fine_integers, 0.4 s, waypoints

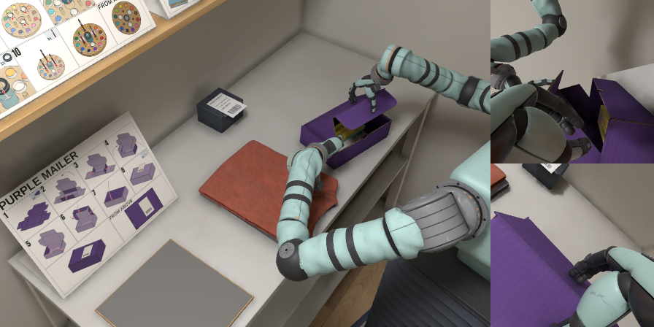R 508 -129 177, -17 1 -99, 99 -4 -17, 67, tips 13 0 104, 18 79 105, 3 79 106. L 482 34 119, 51 -49 -70, 25 87 -43, 13, tips 13 -28 103, 18 -53 104, 3 -55 104. Base. Camera -156 894 1140, 53 -44 -72, -64 -76 0
50848,-12892,17681,-21767,-20859,1728,6686,1256,-32,10449,1777,7885,10523,345,7944,10551,48221,3364,11869,1430,24534,-6628,1277,1320,-2822,10318,1773,-5260,10434,340,-5457,10438,0,0,0

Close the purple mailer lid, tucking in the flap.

50860,-12914,17720,-21784,-20889,1803,6742,1221,40,10468,1752,7872,10552,345,7966,10551,48656,3259,11469,1043,27023,-8510,1156,1303,-3124,10240,1776,-4990,10404,338,-5341,10463,11,64,-3
